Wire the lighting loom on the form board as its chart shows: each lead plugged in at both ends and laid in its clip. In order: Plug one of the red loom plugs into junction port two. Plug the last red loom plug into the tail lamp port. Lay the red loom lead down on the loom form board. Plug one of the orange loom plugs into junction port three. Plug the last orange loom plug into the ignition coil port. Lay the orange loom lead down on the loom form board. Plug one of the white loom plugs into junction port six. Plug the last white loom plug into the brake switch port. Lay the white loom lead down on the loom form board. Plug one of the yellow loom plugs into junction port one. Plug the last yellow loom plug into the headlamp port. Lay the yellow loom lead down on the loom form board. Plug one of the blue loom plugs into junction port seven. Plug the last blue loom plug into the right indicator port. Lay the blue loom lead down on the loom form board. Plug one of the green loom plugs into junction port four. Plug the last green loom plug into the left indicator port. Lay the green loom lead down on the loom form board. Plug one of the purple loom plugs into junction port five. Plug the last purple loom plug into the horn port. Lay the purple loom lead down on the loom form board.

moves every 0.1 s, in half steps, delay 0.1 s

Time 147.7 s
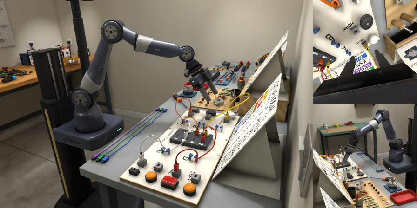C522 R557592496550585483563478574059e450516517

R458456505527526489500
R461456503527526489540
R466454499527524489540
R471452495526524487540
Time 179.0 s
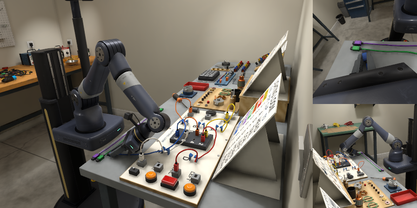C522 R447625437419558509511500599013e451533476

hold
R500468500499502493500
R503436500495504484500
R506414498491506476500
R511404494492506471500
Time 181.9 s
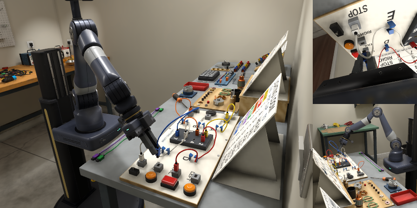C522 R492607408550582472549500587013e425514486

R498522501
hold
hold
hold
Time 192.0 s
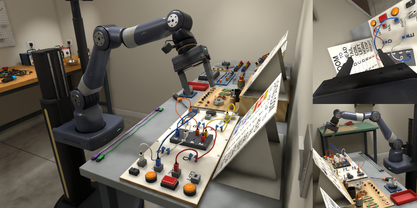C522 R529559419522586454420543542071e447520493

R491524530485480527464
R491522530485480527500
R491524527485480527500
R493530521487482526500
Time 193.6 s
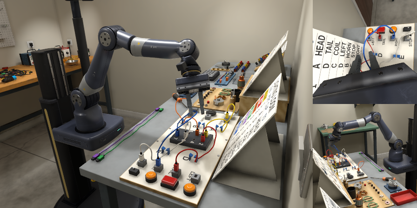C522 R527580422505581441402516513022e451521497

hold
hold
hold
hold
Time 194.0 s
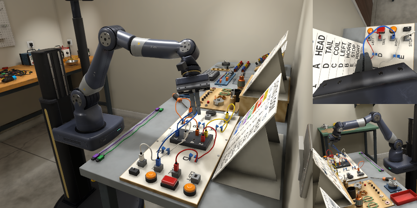C522 R527580422505581441402516513002e451521497

hold
R487506506505508496500
R476514511512518493500
R470518514515524490500
R468520518518528488500
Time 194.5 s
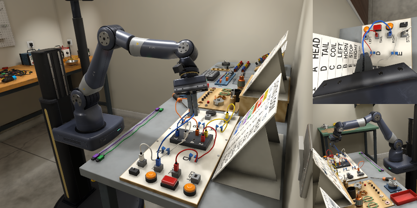C522 R524583424503584446405519525002e449520496

R465522520521530488500
R464522519520530489500
R464522519520530489500
R466522519520528489500
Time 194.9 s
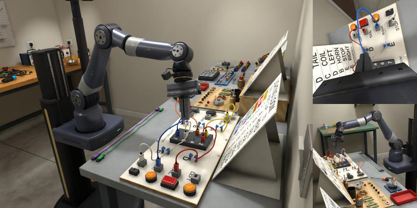C522 R517587427500591458414521546002e447519496

R466524519521530488500
R468528520521530488500
R466534519520530489500
R471540518520528489500
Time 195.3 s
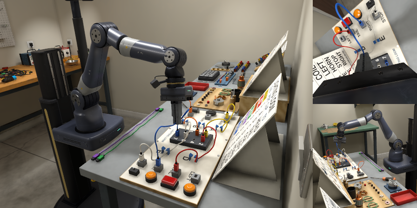C522 R510595432500597474430518569002e443517494

R474550515518526491500
R477558513517524489500
R483566511514522492500
R489564509511518494500
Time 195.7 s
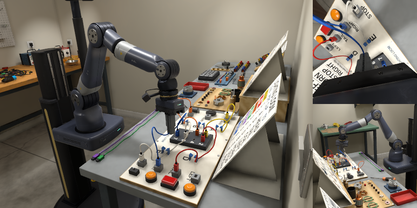C522 R506605434503599485444514582002e441517493

R492554506509512495500
R492538503506508495500
R497520502
R498506501
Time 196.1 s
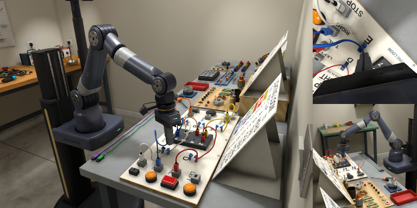C522 R504616435505599491452511587002e443519489

R498498501500500500500
hold
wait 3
R500500500
hold
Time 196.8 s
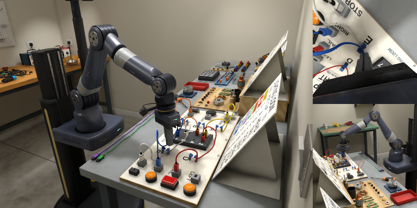C522 R504616435505599491452510587002e443520489

hold
hold
hold
R503504500
R506510501
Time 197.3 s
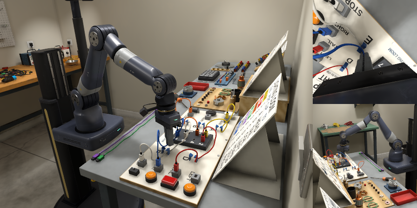C522 R504616435505599491452511587002e443520489

R504516502
R501518502
R498520501
R497520500
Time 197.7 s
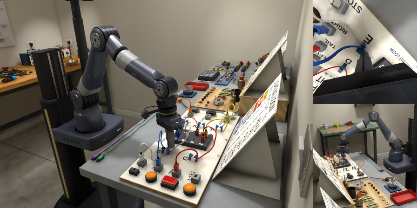C522 R506620436505599491452510587002e445521488

R503512498
R508502494
R506498495
hold
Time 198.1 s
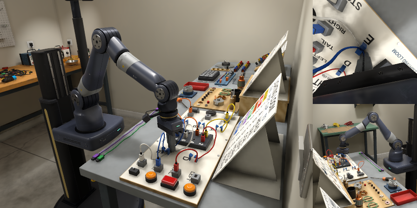C522 R507623435505599491452510587002e446523487

R498500501
hold
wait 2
R500500500500500500530
hold
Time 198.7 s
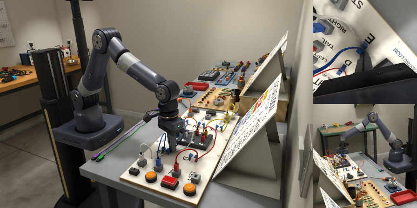C522 R507623435505599491452511587002e446523487

hold
R497498500
hold
hold
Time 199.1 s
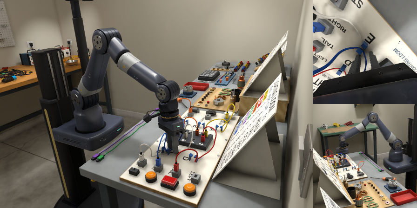C522 R507623435505599491452510587032e447523487

R498496501
R497476502
R497454505
R497446505
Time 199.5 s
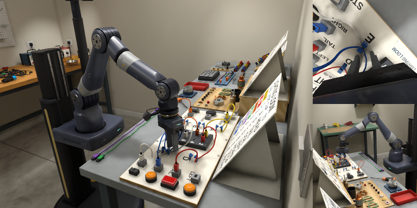C522 R507619435505599491452510587032e446522487

R497452505
R497472502
R498490501
hold
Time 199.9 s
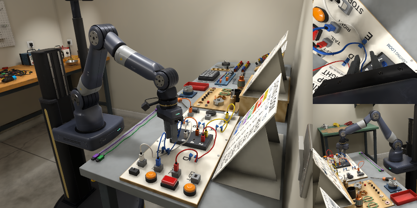C522 R506611436505599491452511587032e443519490

hold
hold
R495480504505510503500
R494462505509520508500
R493448508510528510500
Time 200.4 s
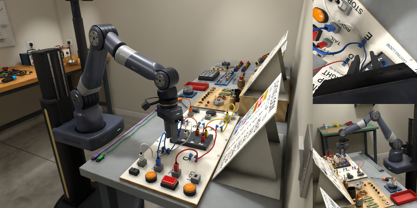C522 R506609436503600493456507590032e443519490

R493444511513530510500
R492444516514532512500
R492452519514532512495
R492458529513534510500
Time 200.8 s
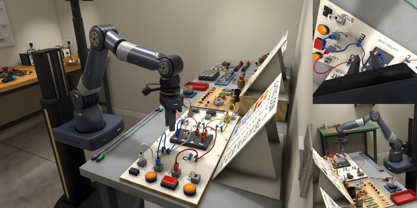C522 R505599438495600502474497597032e444520489

R490468539513534510500
R490476549514532512500
R489484554514532512500
R489492560513532510500
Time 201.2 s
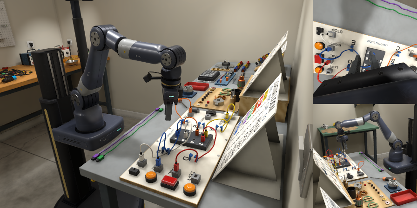C522 R503591446489598514500486599027e444520490

R490496564516532510500
R490496564516532510500
R490494564514532512500
R490494564513532510500
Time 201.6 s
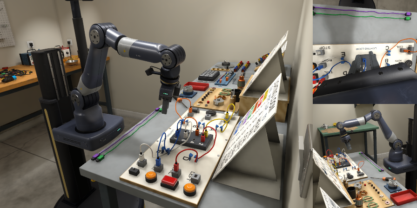C522 R501590460486595528526476594027e443518493

R491496566513532510500
R490494564514532512500
R491494563516532510500
R492494565516534510500
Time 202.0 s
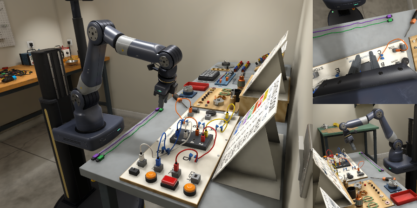C522 R499589476487590542553470580027e439514498

R491494563513532510500
R491494563513532510500
R493494562514532512500
R493496562514532512500
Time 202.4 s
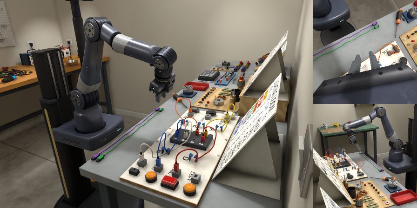C522 R498588488491585552570468564027e436512501

R493498562513532510500
R493500559515532509500
R495504558516534510500
R495510555514532512500
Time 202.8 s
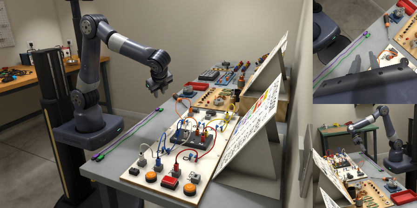C522 R497588503500577564587469538027e430508506

R494514553513532510500
R494520551513532510500
R494524548513532510500
R495528545513534510500
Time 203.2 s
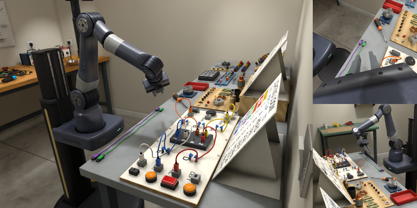C522 R496592515510571570596475512027e427507509

R494532543514534512500
R495538542514532512500
R497540541513532510500
R497540538513532510500
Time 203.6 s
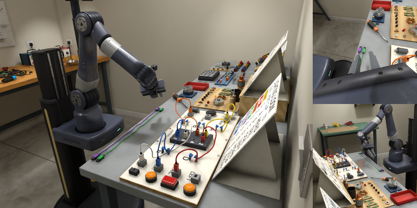C522 R495599523521565573598482488027e426506511

R496542537513532510500
R496546537513532510500
R498546532513530510500
R502546522511524507500
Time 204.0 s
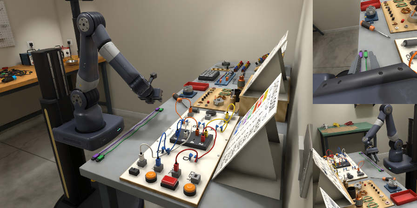C522 R495610533535559573592493461027e429507511

R504542512507518505500
R502526506502510503500
hold
hold
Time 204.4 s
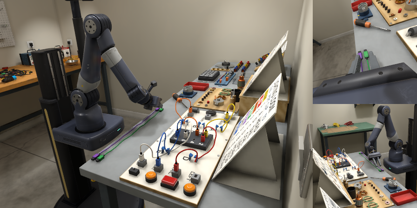C522 R495617535541557571587499451027e434509510

hold
hold
R500508500502500499485
R501518502
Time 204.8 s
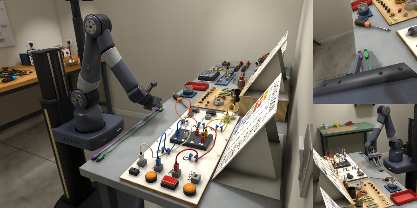C522 R495617535541557571587498451027e434509510

R501524502
R501522502
R500522500
R500518497
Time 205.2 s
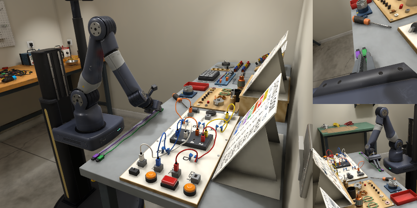C522 R496622536541557571587498451012e439512508

R508512494
R515502490
hold
hold
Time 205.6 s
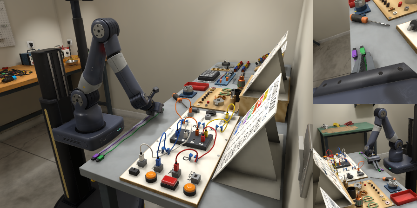C522 R498624534541557571587498451012e442514506

hold
R497500500500500500509
hold
hold
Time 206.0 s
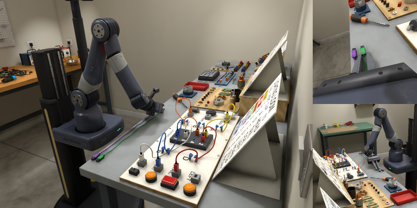C522 R498624534541557571587498451018e442514506

R498498501
hold
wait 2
R497500500500498500500
R498498504
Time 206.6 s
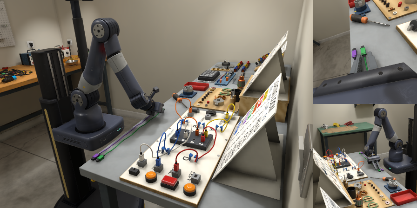C522 R498624535541557571587498451021e442514506

R503498510500498500500
R506500518
R508500519
R509498518
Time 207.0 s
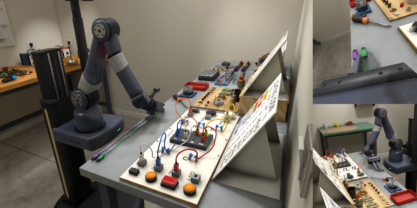C522 R499624537540557572588499452021e443514508

R506498511
hold
hold
R499498498500500500479
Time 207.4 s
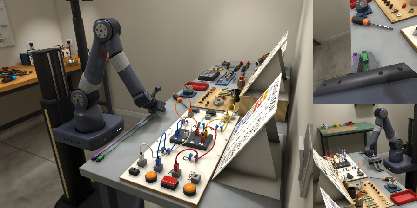C522 R500624539540557572588499452021e444514509

hold
hold
R497500500
hold
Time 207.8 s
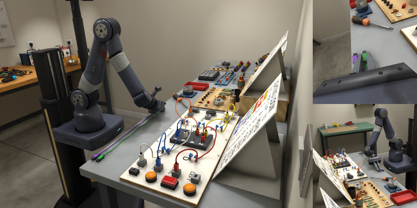C522 R500624539540557572588498452013e444514509

hold
R499468498493494498500
R498436497483488495500
R498416494477484493500
R498408491473480491500
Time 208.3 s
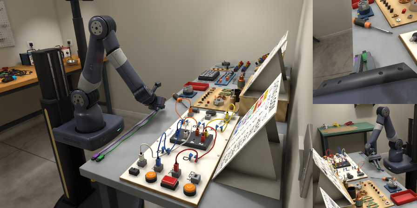C522 R500618539538561570590494456013e436510512

R498402488471478492500
R500404487471478492500
R502410483471478492500
R504416476471478492500
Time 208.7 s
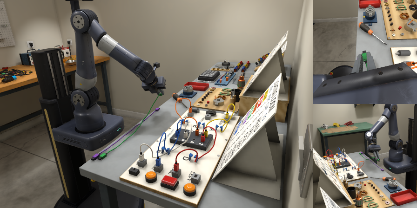C522 R500597537532573561594481473013e416503519

R507428467473480491500
R511438459473480491500
R513452446471478492500
R519462434471478492500
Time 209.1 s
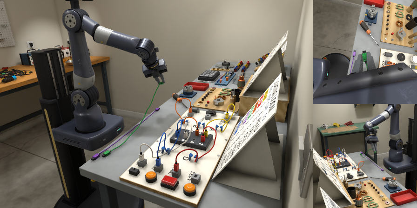C522 R502580529528584547595470496013e408502522

R522474424471478492500
R524484415471478492500
R527492405470480491500
R530496402471480490500
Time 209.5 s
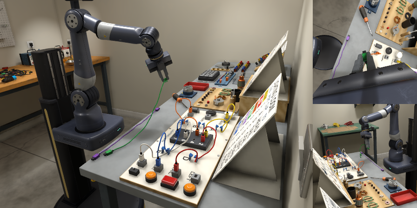C522 R507574511527591532592466519013e414503519

R529498401470480491500
R530498400471480492500
R530496400471478492500
R530496400470478491500
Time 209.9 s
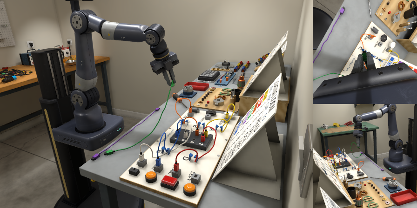C522 R514574490529594516585467540013e422505514

R530496400470480491500
R530498402470480491500
R528506409470480491500
R525516416470478491500
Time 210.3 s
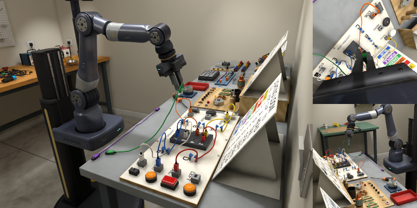C522 R520573471533594502577472558013e427507510

R523530429470478491500
R518544440470480491500
R514564453470480491500
R511578463470480491500
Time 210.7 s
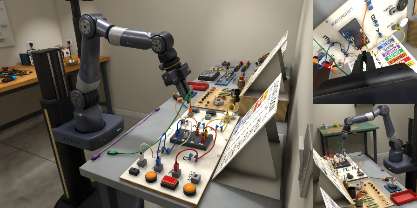C522 R525580455540591487564482574013e431509505

R509584473473480491500
R507586479474480493500
R503580485481486495500
R501568492489492496500
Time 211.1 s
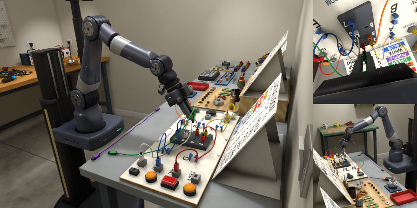C522 R528598447548584475551496586013e435511502

R500556497
R498540501
R497522502500500500500
hold
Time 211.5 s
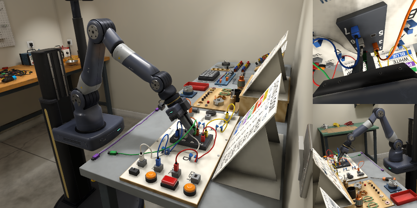C522 R528611446551582473548499588013e440514499

hold
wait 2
R497506502
R497512502
R497510502
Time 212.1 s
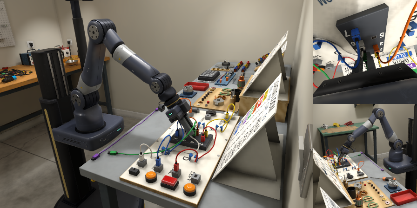C522 R528612446551582473548500588013e440514499

hold
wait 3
R497502500
R497504500
R498508501
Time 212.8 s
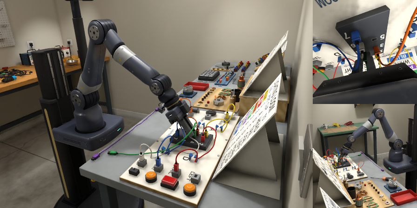C522 R528613446551582473548500588013e441515499

R498512501
R498516501
R497518500
R498518501
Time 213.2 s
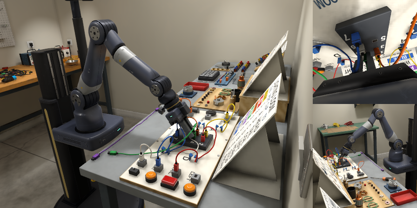C522 R528614446551581472548500588013e441515498

hold
R498514501
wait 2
R500520500
R500526500
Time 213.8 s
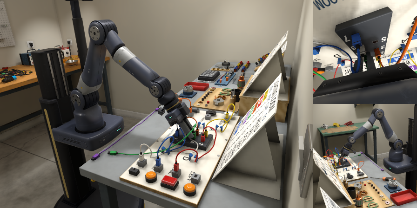C522 R528615446552581472548500588013e442515498

R502530499
R503532498
hold
hold
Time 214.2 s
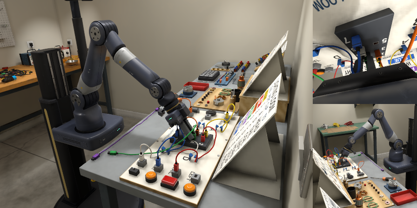C522 R528616446552581472548500588013e442516498

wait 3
R502526499
R500516500
R498506501
R498502501
R498500501
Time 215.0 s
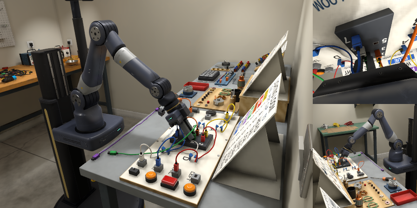C522 R528616446551581472548500588013e442516498

hold
hold
R497500500502500499510
hold
hold
